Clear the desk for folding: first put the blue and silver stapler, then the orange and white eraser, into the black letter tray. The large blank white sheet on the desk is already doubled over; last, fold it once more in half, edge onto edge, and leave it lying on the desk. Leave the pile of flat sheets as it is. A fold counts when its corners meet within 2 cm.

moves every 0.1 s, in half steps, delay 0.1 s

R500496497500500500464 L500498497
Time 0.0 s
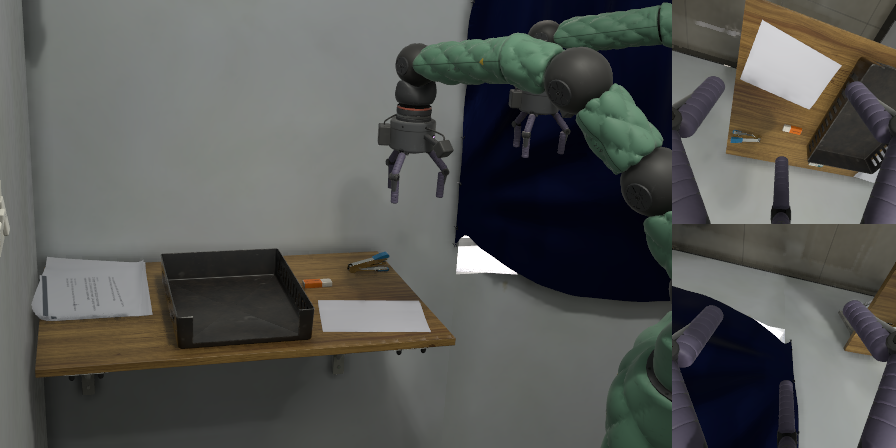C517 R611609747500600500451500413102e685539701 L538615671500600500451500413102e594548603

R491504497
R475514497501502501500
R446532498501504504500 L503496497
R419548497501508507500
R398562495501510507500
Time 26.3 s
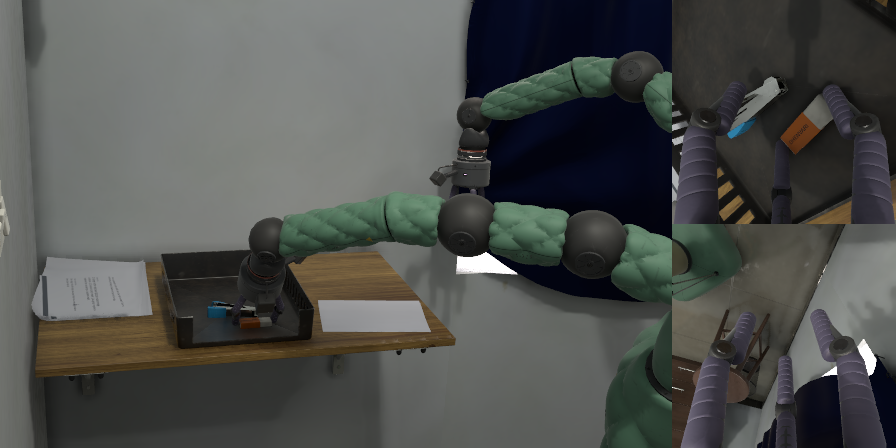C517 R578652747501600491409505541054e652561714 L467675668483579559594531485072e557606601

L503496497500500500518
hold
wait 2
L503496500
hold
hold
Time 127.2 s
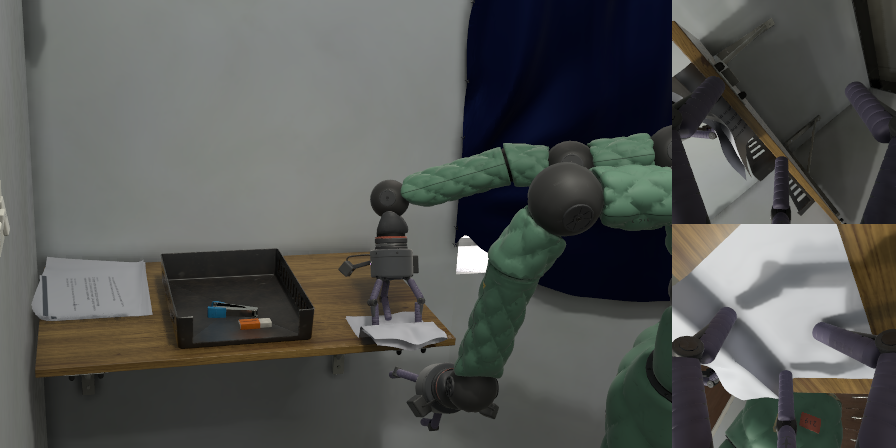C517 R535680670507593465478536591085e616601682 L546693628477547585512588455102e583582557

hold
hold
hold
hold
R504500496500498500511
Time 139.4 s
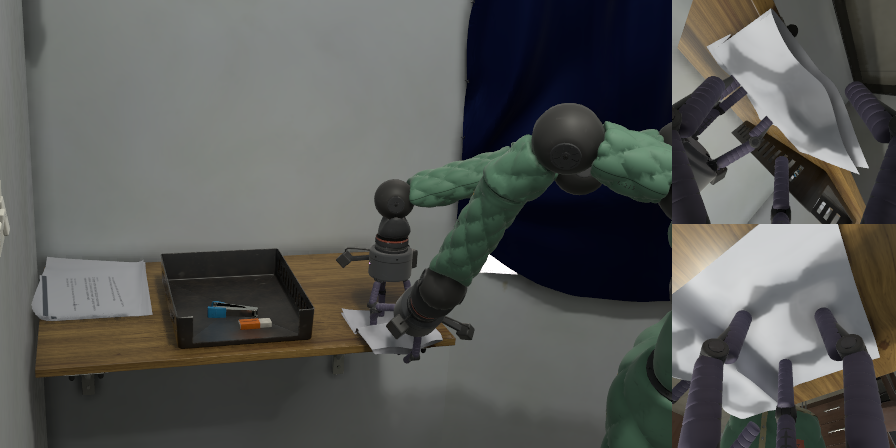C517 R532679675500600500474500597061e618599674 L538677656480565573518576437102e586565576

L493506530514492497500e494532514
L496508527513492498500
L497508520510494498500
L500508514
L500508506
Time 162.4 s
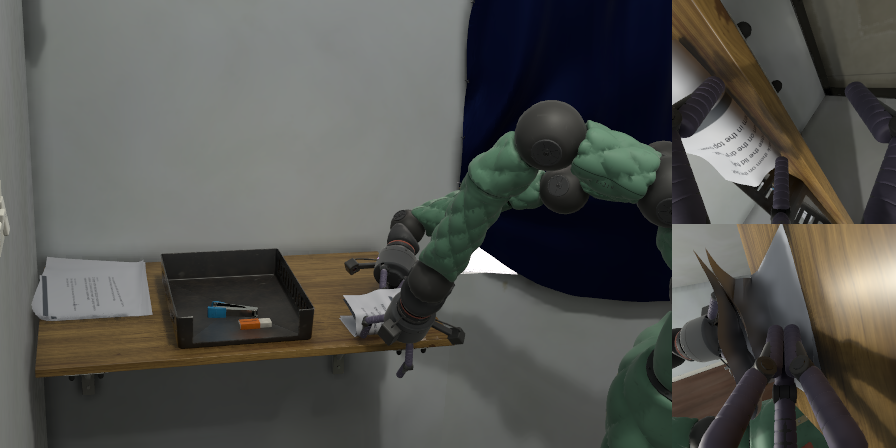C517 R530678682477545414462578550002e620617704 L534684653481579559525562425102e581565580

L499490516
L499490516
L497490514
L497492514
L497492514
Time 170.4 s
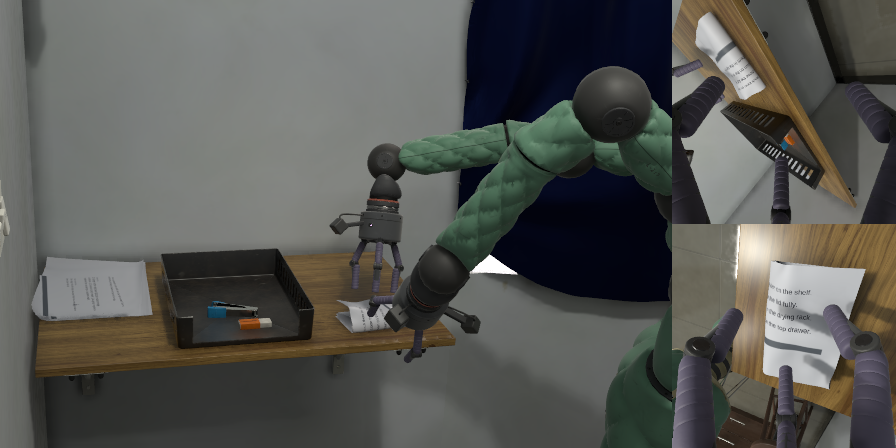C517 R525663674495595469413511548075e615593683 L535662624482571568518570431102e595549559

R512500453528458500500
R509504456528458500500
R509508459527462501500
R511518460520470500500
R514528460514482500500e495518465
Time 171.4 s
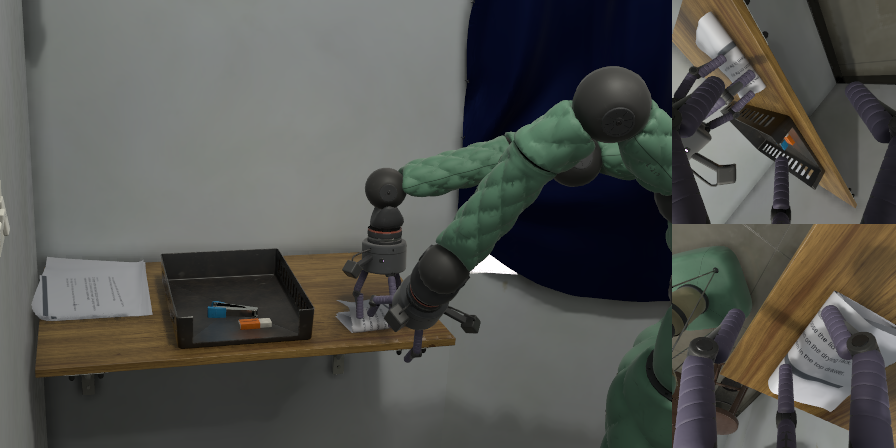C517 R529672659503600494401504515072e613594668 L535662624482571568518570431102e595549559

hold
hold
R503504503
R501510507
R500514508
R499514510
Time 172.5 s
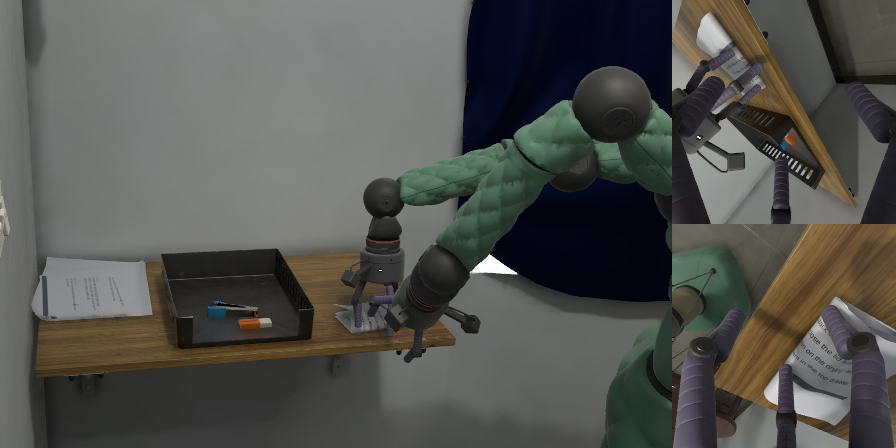C517 R528676661503600494401504515072e612597669 L535662624482571568518570431102e595549559

R500508508
R501504507
hold
hold
hold
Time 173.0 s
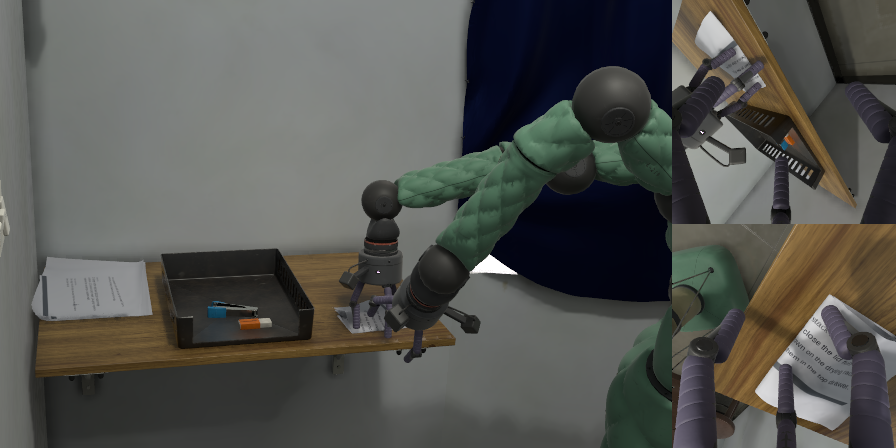C517 R528678662503600494401504515072e612598670 L535662624482571568518570431102e595549559

R501502501
R501504501
R503506503
R503506503
R503508503
R503510503
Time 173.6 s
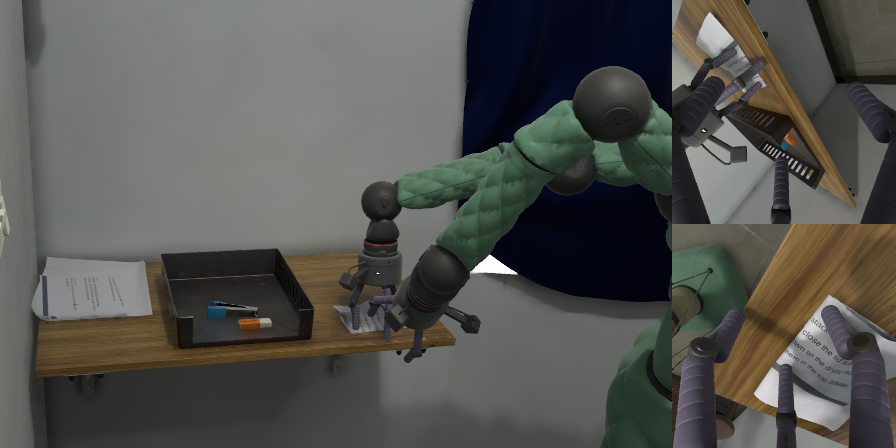C517 R527678663502600494401503515072e612598670 L535662624482571568518570431102e595549559

hold
R503508500
hold
hold
hold
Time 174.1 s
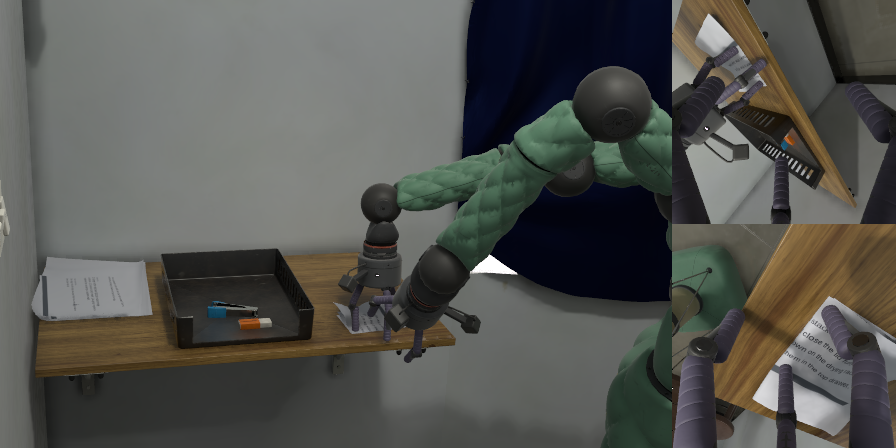C517 R527679663503600494401503515072e611599670 L535662624482571568518570431102e595549559

R504508501
R504510501499500501497
R504512501499500501508
hold
hold
hold
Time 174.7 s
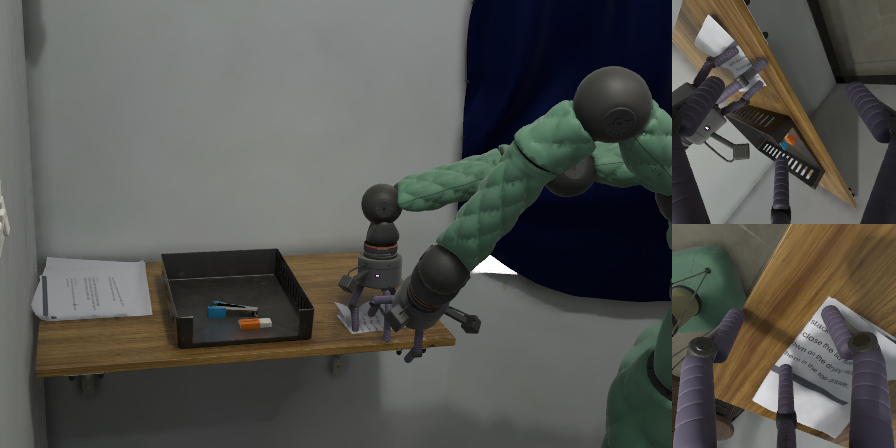C517 R527679663502600494401503515072e611599670 L535662624482571568518570431102e595549559

R504512499499500499490
R504512499499500499490
R504512499497500500490
R506512500497498500509
hold
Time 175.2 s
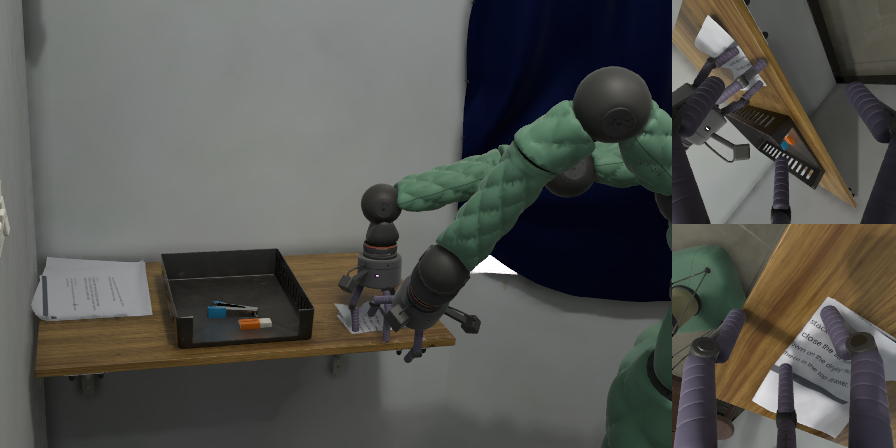C517 R527679663502600495401503515072e611599669 L535662624482571568518570431102e595549559

R506512500
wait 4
R506506500
R506498500
R504492499
R506486497
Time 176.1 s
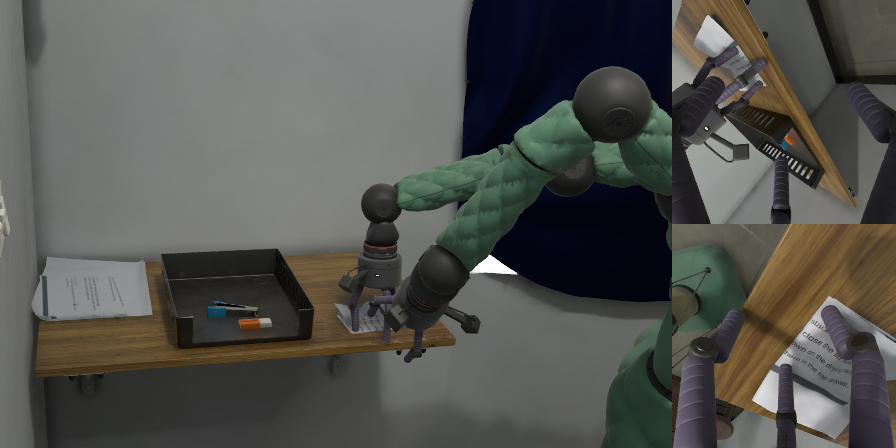C517 R527679663502600494401503515071e611599670 L535662624482571568518570431102e595549559

R506482494
R507476493
R507470493
R506466494
R504458499
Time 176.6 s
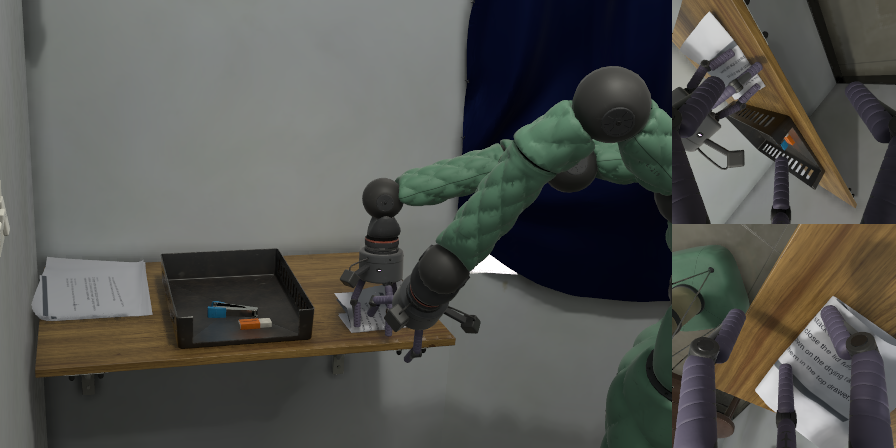C517 R528675662503600494401503514071e612596669 L535662624482571568518570431102e595549559

R503452500
R503454503
R503460503
hold
R501484501
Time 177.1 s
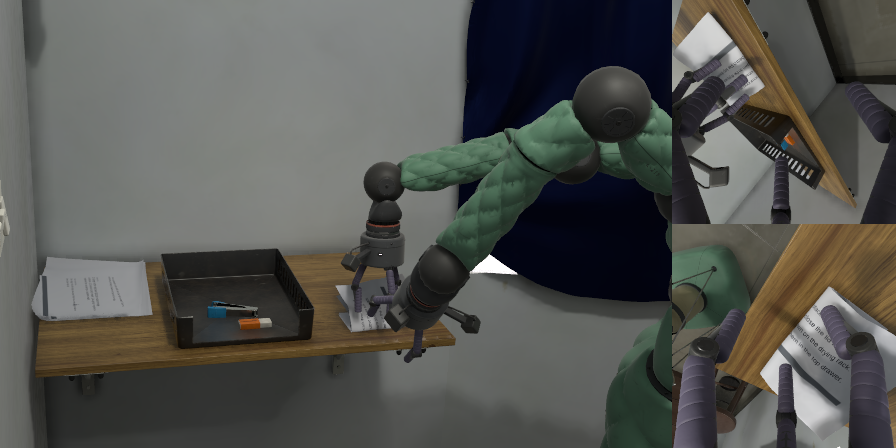C517 R528668662502600494401503514071e613593669 L535662624482571568518570431102e595549559

hold
hold
hold
hold
hold
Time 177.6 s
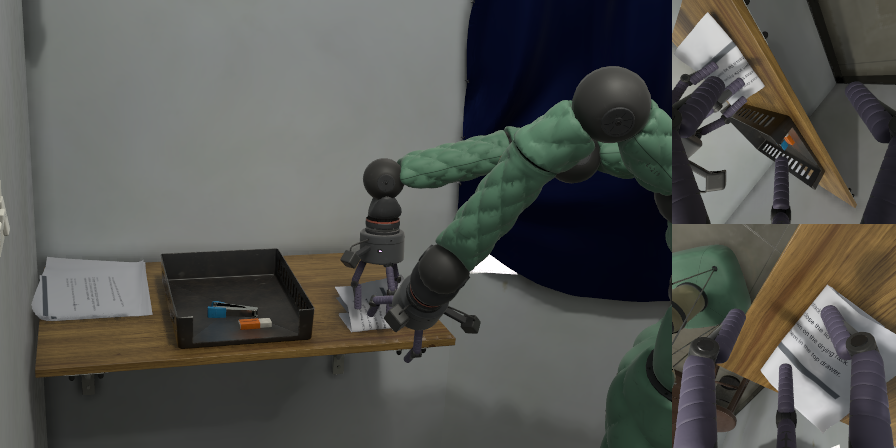C517 R528667662503600494401503514071e613592669 L535662624482571568518570431102e595549559

R503484511494504497491
R500470525486508494482 L503496503
R498452542477514492500 L502496510497498506500
R495440557470518488475 L500494520494496509500
R495440562466522486500 L500494528490492513500
R496448564464526485491 L499492533486492514500
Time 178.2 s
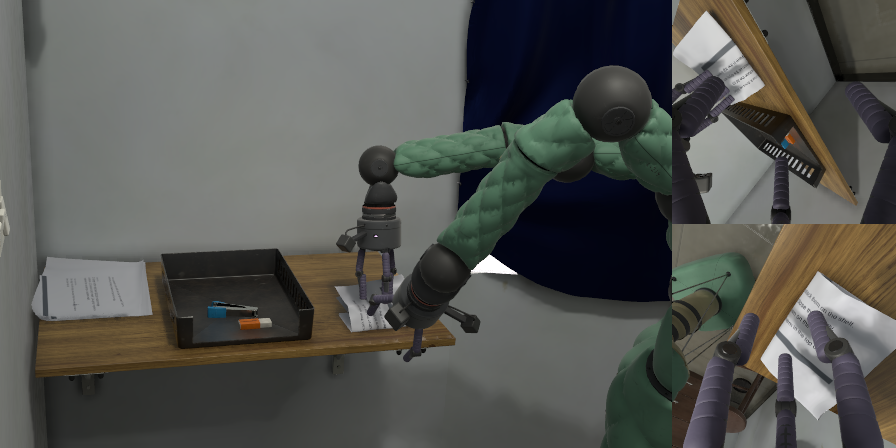C517 R527661667506598484402509520044e611593674 L535661625480571567518570431102e595549560

R499466558466532486500 L498492537483490514500
R501480554469536486490e479544553 L499492541480492514500
R501492548470538488500 L499492544476492516500
R502498547472538489489 L500494545475492514500
R503502542474536492500 L499494544472494512500
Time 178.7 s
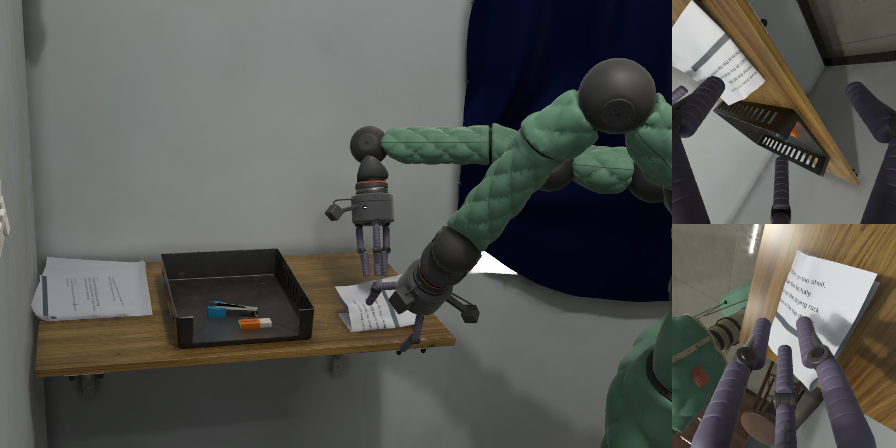C517 R525655678509591460410525536027e606601684 L534661633469576557515563424102e598547565

R503502540477534492500e502526544 L498496542475494509500
R502502535480530492492e500526540 L498496540475496506500
R500502534480528492500 L496498538476496504500
R502502533480528492500 L499502538475496503500
R503502534479530493492 L502504541472496500500
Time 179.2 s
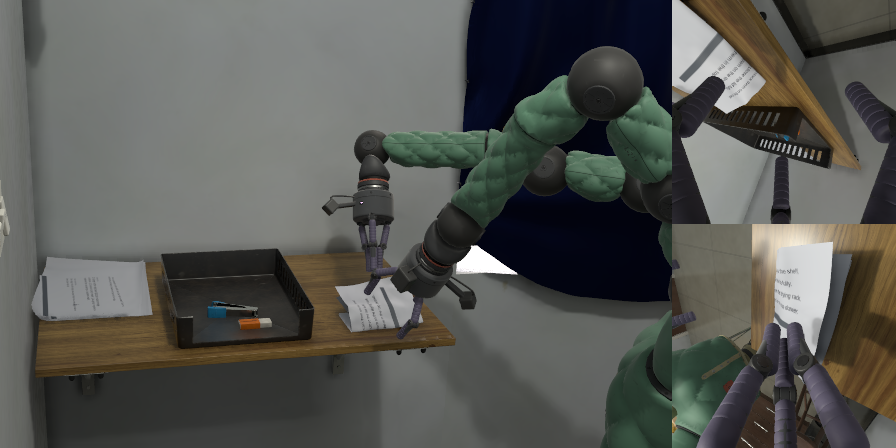C517 R525656687503582443424538552008e606607694 L532660641462583540515548414102e594544575

R505500538477534492500 L503506545470496496500
R505502541476536490500 L503506548467494490500
R503506542473538490500 L505510552466494486500
R505514538470538490500 L505512552467494482500
R506520534467536490500 L505512552471492478500
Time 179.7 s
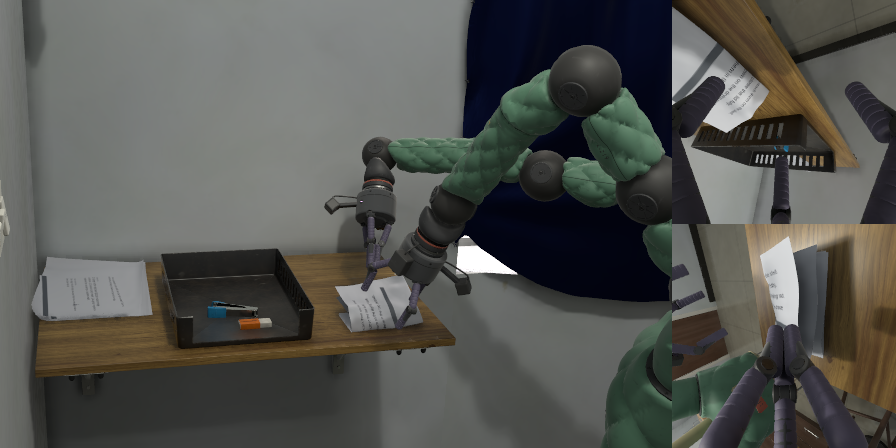C517 R524657694494574432438550560002e608610700 L532662649464591522520530407102e591546585

R510528527466534492500 L506512551476492473500
R512540520462532493500 L506514548480492472500
R514548514460528495500 L506514545484492470500
R514550508462526496500 L505514544488494469500
R514546506466522498500 L503512540493494468500
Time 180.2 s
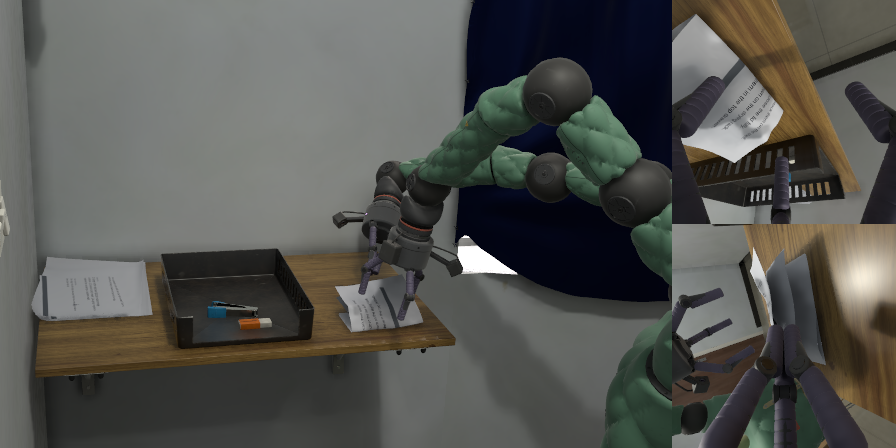C517 R525664700481556419455568558002e614613709 L532665659480598504528510404102e585553599

R511536503472518497500 L505510535495494470500
R510524501480512497500 L505508527498496476500
R507512499490508499500 L504504518500498483500
hold
hold
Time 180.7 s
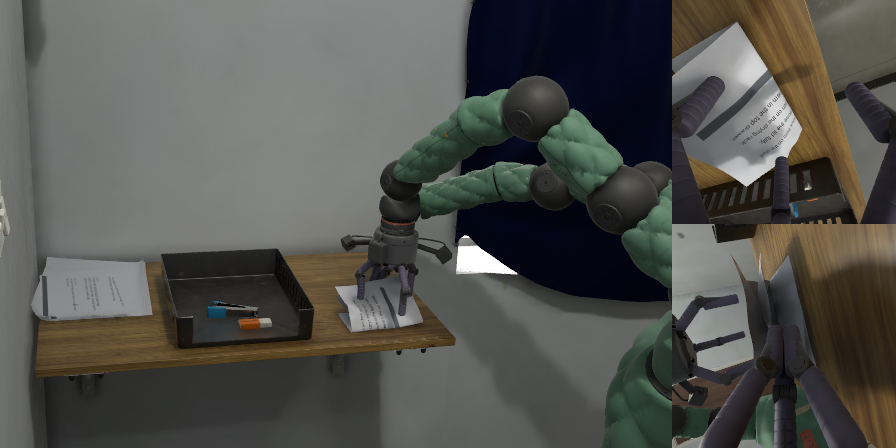C517 R527671701472541413463579549002e617618714 L533668666498600500532500405102e580561607

hold
hold
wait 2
L501496496
R503496494 L500498494
hold
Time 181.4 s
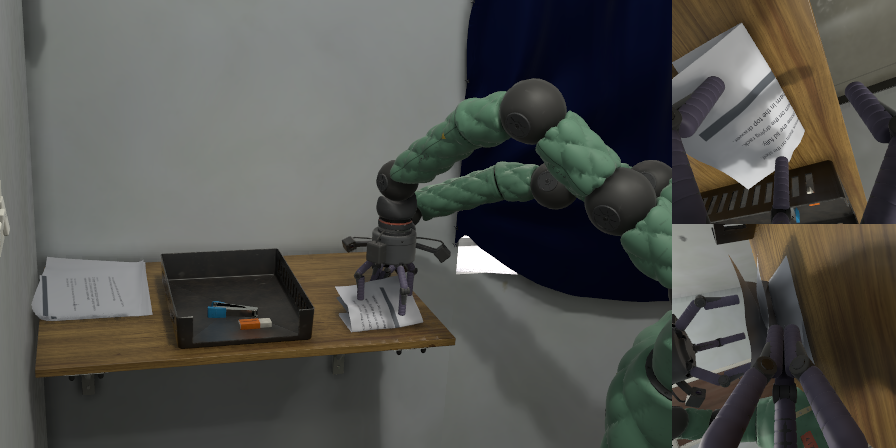C517 R527672701471541413464579549002e618618714 L533668667500600500532500405102e580561608

hold
L501496499
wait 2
R501500493497500494500
R498504487494500489500
R496508479488500480500
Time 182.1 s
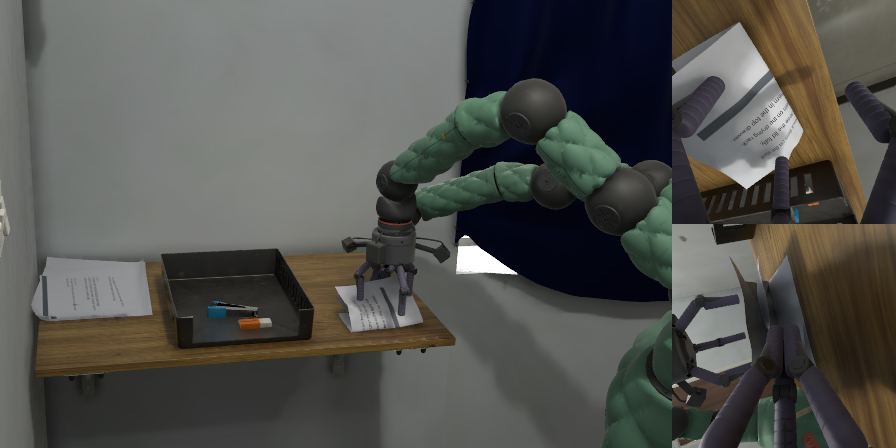C517 R527672700472541413465580549002e617618714 L533668666500600500532500405102e580561607

R491510475486500475500
R490512473484500473500
R494510472486502478500
R500510469490502485500
R504508467
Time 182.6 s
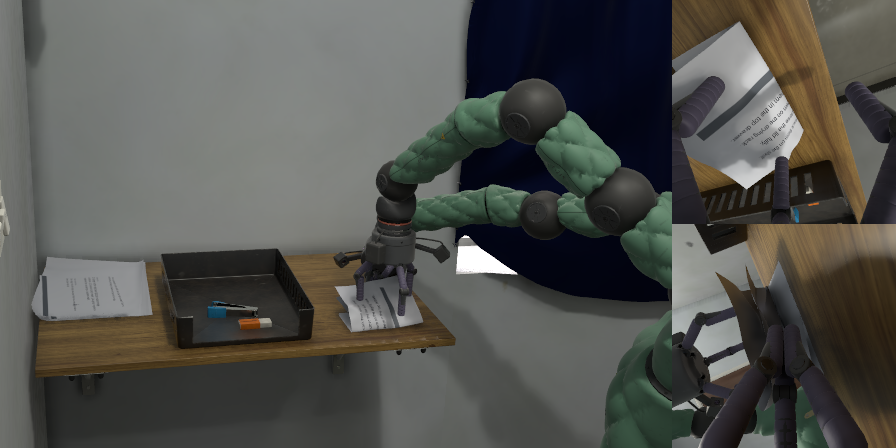C517 R524675696478537410478588541002e612633709 L532668666500600500532500405102e580561607

R504508467e497484497
R502506469e497476500
R504504476e497484500
Re497494500
hold
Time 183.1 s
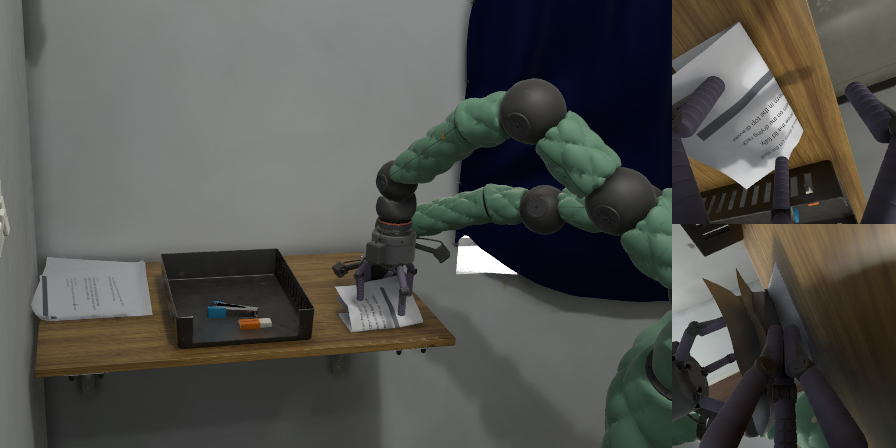C517 R524677690479536409481590540002e612629708 L532668666500600500532500405102e580561607

hold
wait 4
R507496499
hold
hold
hold
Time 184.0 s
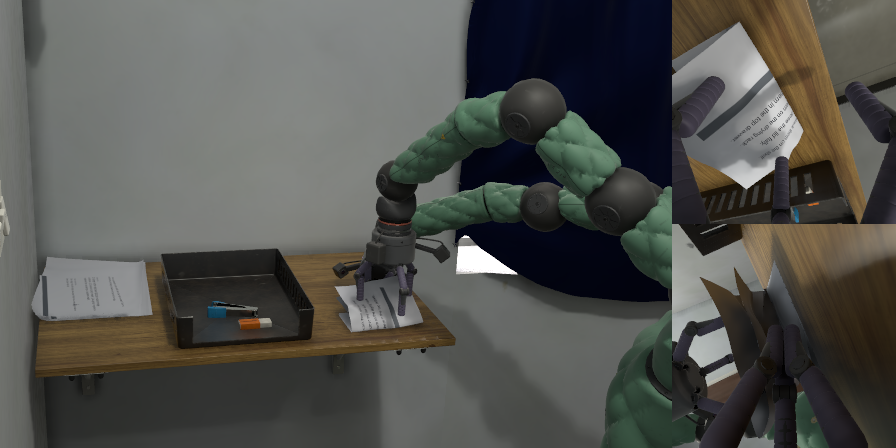C517 R524677690479536409481590540002e612628708 L532668666500600500532500405102e580561607

hold
R504496493
R504498487
R505498483
R508500483
R508500486
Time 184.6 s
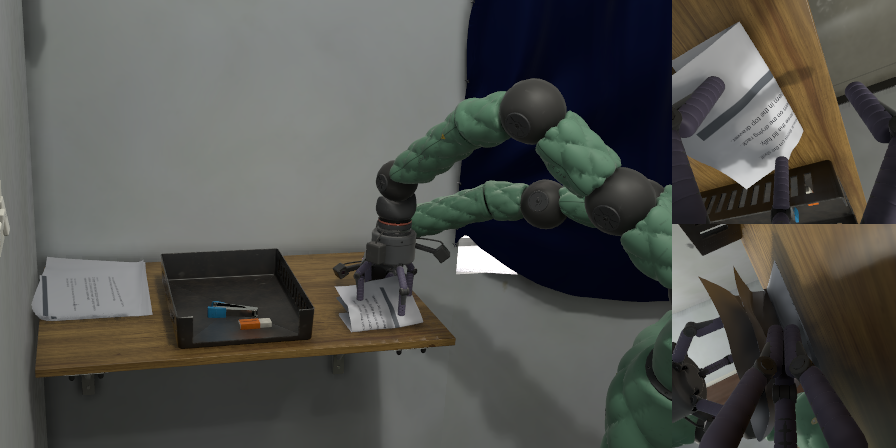C517 R524677689478536409481590540002e612626708 L532668666500600500532500405102e580561607

R507502490
R506504491
R504506493
R504508496
R504510496
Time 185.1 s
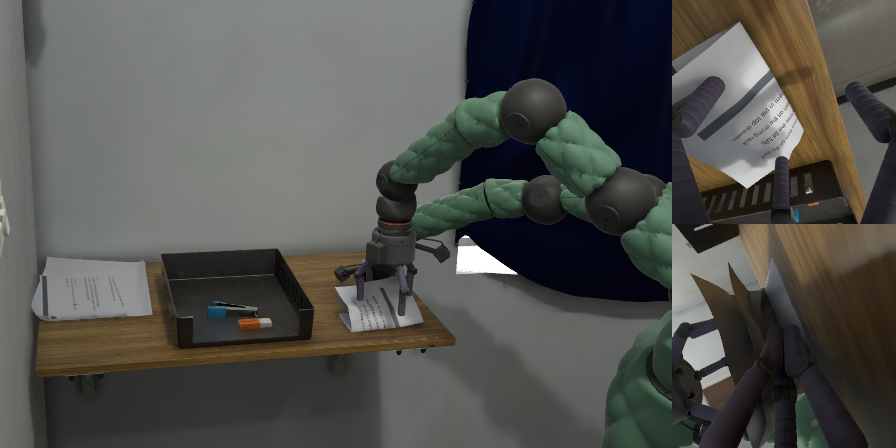C517 R524678687478536409481590540002e613624709 L533668666500600500532500405102e580561607

hold
hold
hold
L500506500494500500500
L500512503489500497500
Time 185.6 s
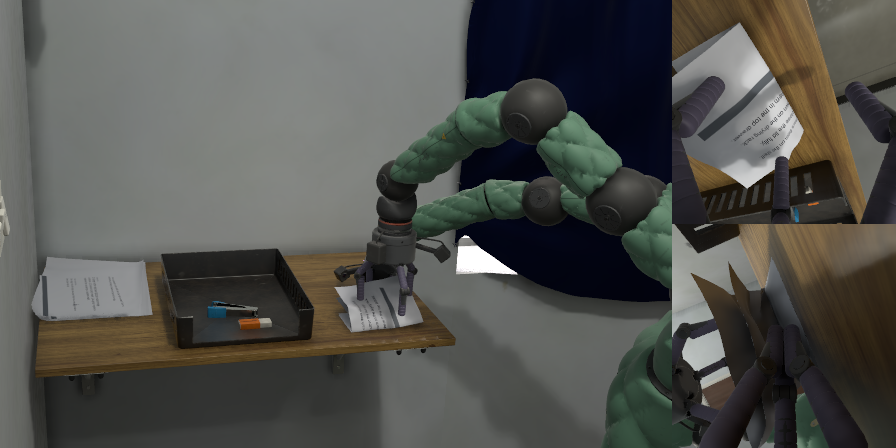C517 R524678688478536409480589540002e612625708 L533668666500600500532500405102e580561607

L500522506
L499526507
L497530509
L496532513
L496532516
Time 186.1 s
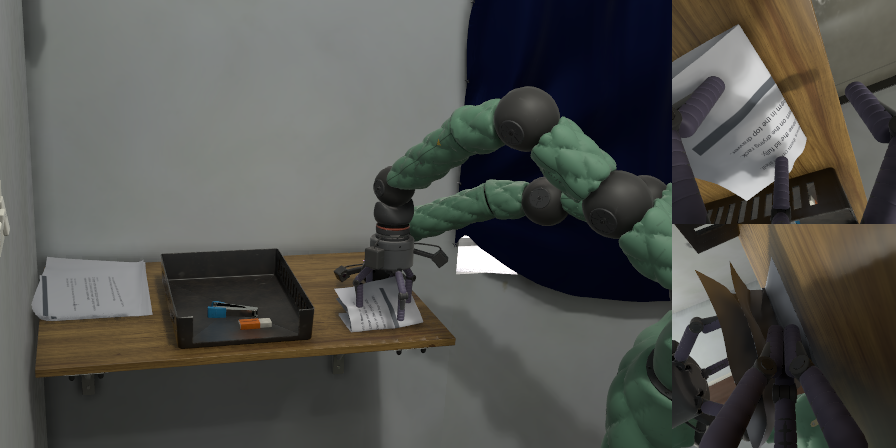C517 R524678688478536409480590540002e612625708 L532673668502600495532495405102e577566612

L496532516
L494530514
L496528510
L499524507
L500518503
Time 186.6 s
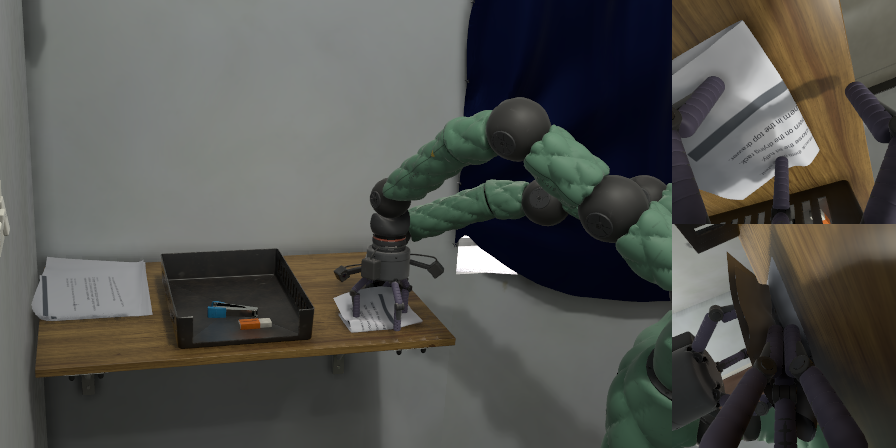C517 R524678688478536409480589540002e612625708 L531679670502600495532495405102e576570615

L501512501
L501508499
hold
L501504499
hold
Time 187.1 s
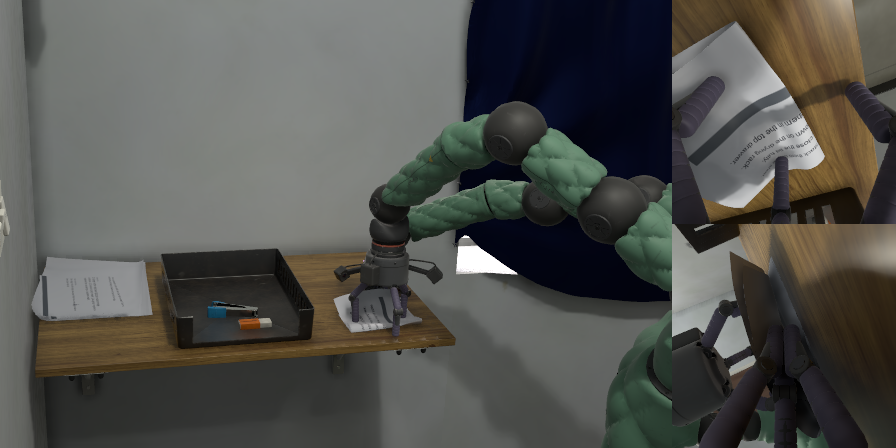C517 R524678688478536409480589540002e612625708 L531681671501600495532495405102e575572616

hold
hold
hold
hold
hold
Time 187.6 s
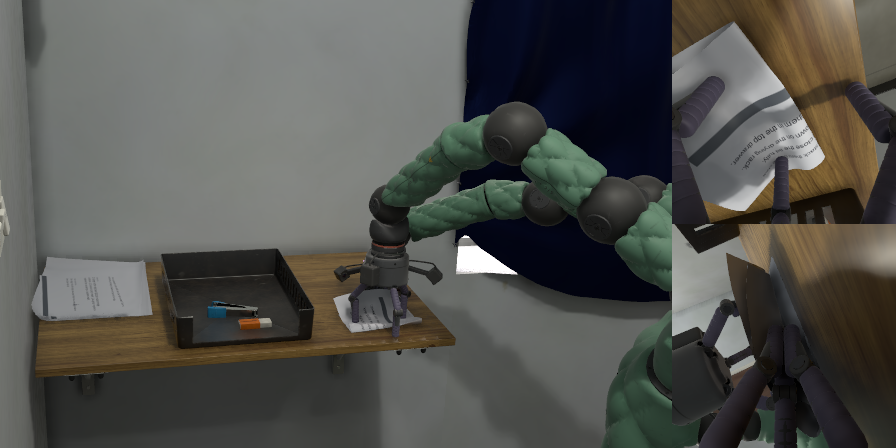C517 R524678688478536409480589540002e612625708 L531681671501600496532495405102e575572616

L503502497
hold
L504504493
L504504490
L506502486
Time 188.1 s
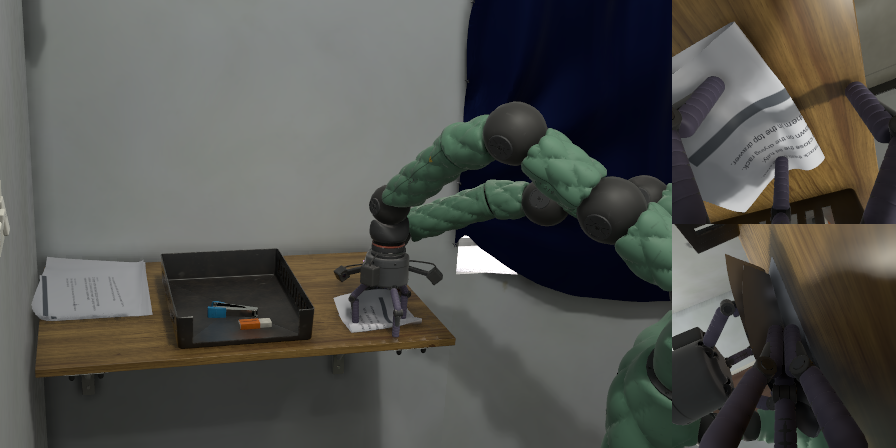C517 R524678688478536409480589540002e612625708 L531682671501600496532496405102e575572616

L508502483
L507502482
L507502482
L507502484
L506502486
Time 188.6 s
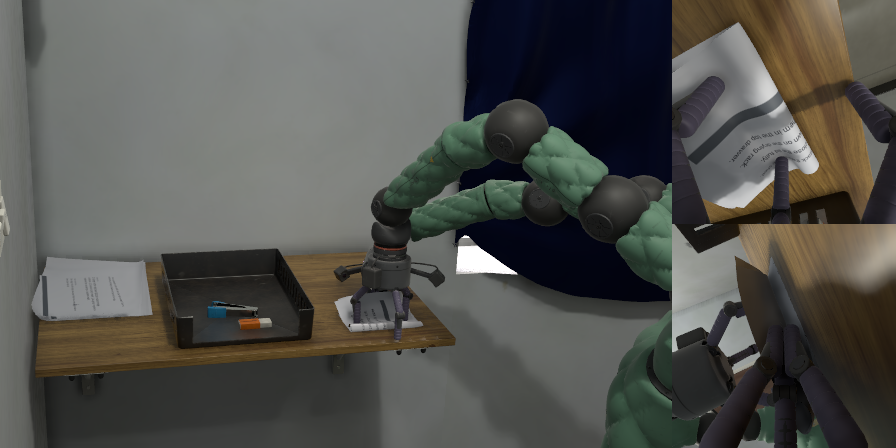C517 R524678688478536409480589540002e612625708 L532682669501600496532496405102e575571614

hold
hold
hold
hold
hold
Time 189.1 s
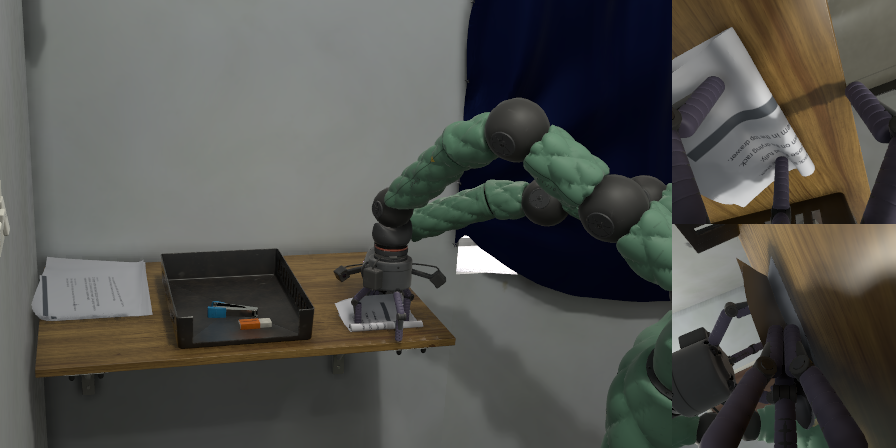C517 R524678688478536409480589540002e612625708 L532682667501600496532496405102e575570613

hold
L503502494
L504504493
L506504489
L507504484
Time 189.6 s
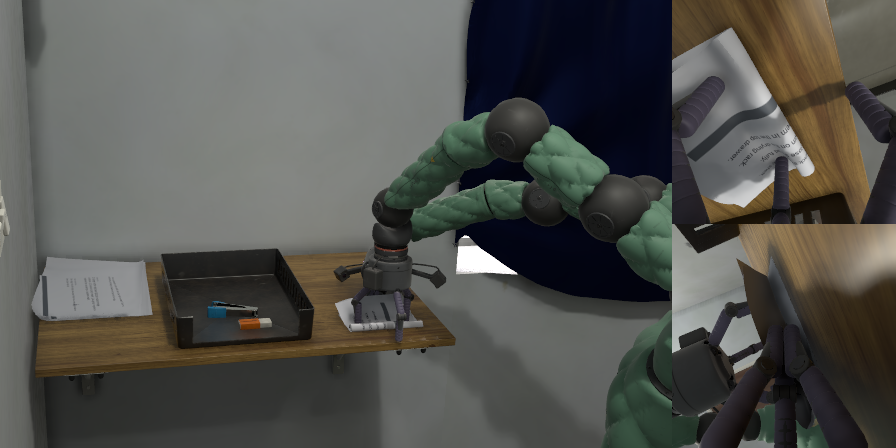C517 R524678687478536409480589540002e612625708 L532682667501600496532496405102e575570613

L507504482
L507504482
L508504483
L507504484
hold
